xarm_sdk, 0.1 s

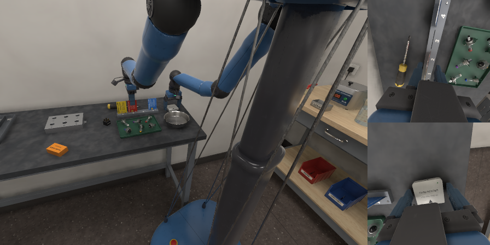R 579 -156 15, 14 -2 -99, -18 -98 0, 88. L 649 91 85, 0 -1 -100, -96 27 0, 32. Base. Camera -306 490 608, 63 -55 -54, -61 -79 8
right.set_servo_cartesian([578.5, -156.5, 15.1, -179.9, -7.9, -10.2])
right.set_gripper_position(796)
left.set_servo_cartesian([648.7, 90.8, 84.9, 179.8, -0.4, -105.8])
left.set_gripper_position(293)
base.move(0.0, 0.0, 0.0)

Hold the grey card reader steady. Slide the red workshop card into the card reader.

right.set_servo_cartesian([578.8, -156.5, 15.0, -179.9, -8.0, -10.2])
right.set_gripper_position(434)
left.set_servo_cartesian([648.2, 91.0, 84.4, 179.8, -0.4, -105.8])
left.set_gripper_position(4)
base.move(0.0, -0.1, 0.0)
